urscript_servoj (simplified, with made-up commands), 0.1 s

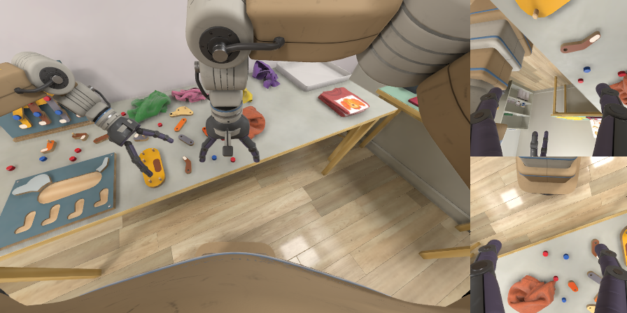R joints 116 -14 -96 76 -84 25 91, 347 18 208, 0 0 -100, 0 100 0, 126, tips 0 -74 146, 0 74 147. L joints 91 47 -93 77 -75 40 -62, 407 249 142, -17 -63 -76, 98 -15 -10, 126, tips 0 75 146, 0 -74 147. Torso joints 472. Base. Head 0 53. Camera 98 3 552, 59 0 -80, 0 -100 0
right: servoj([2.0211, -0.2488, -1.6783, 1.3292, -1.4624, 0.4446, 1.5804])
right: rq_move(0)
right: set_thumb([0.000, -0.074, 0.146])
right: set_index([0.000, 0.074, 0.147])
left: servoj([1.5937, 0.8259, -1.6221, 1.3468, -1.3020, 0.6897, -1.0838])
left: rq_move(0)
left: set_thumb([0.000, 0.075, 0.146])
left: set_index([0.000, -0.074, 0.147])
set_torso([0.472])
set_base([0.000, 0.000, 0.0000])
set_head([0.0017, 0.9314])

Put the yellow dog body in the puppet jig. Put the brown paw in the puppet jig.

left: servoj([1.7746, 0.7102, -1.8186, 1.2858, -1.3497, 0.6061, -0.9982])
set_head([0.0035, 0.9308])
